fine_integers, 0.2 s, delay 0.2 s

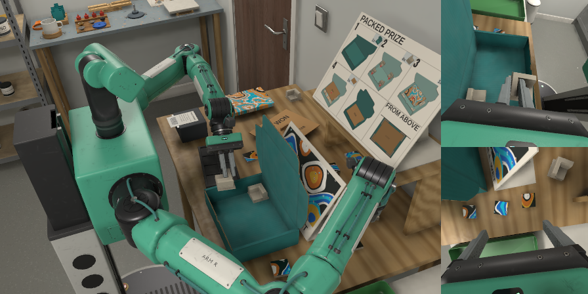R 577 -369 175, 1 22 -98, 100 0 1, 110. L 362 -31 149, -13 -72 -68, -99 15 4, 15. Base. Camera 77 -969 1020, 21 76 -62, 94 -33 -7
57665,-36913,17461,-21135,-21073,-2421,11000,36185,-3102,14896,15976,-18183,6457,1474,0,0,0

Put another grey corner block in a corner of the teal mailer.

57662,-36984,17460,-21127,-21064,-2432,11000,37932,-14552,13066,16310,-17204,7713,38,-12,1,0
